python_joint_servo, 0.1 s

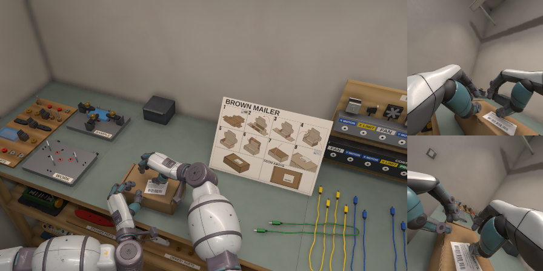R joints 78 22 -45 64 104 -49 -60, 917 6 101, 22 51 -83, 33 76 56, 34, tips 17 29 154, 30 83 154, 6 83 155. L joints 76 22 -81 94 -36 -100 142, 837 32 99, 93 1 -38, -22 -80 -55, 14, tips 22 -41 153, 30 -75 155, 5 -76 154. Torso joints 474. Base. Camera 201 -334 1009, 72 14 -68, 22 -97 3
right.servo_j([1.356, 0.392, -0.789, 1.124, 1.812, -0.851, -1.053])
right.gripper.move(0.034)
right.move_thumb(0.017, 0.029, 0.154)
right.move_index(0.030, 0.083, 0.154)
right.move_middle(0.006, 0.083, 0.155)
left.servo_j([1.326, 0.377, -1.420, 1.636, -0.633, -1.746, 2.470])
left.gripper.move(0.014)
left.move_thumb(0.022, -0.041, 0.153)
left.move_index(0.030, -0.075, 0.155)
left.move_middle(0.005, -0.076, 0.154)
torso.move(0.474)
base.move(0.000, 0.000, 0.000)

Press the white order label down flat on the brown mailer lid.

right.servo_j([1.357, 0.380, -0.782, 1.095, 1.818, -0.858, -1.081])
right.gripper.move(0.044)
right.move_thumb(0.016, 0.020, 0.154)
right.move_index(0.030, 0.083, 0.155)
right.move_middle(0.006, 0.084, 0.155)
left.servo_j([1.327, 0.375, -1.420, 1.632, -0.632, -1.743, 2.471])
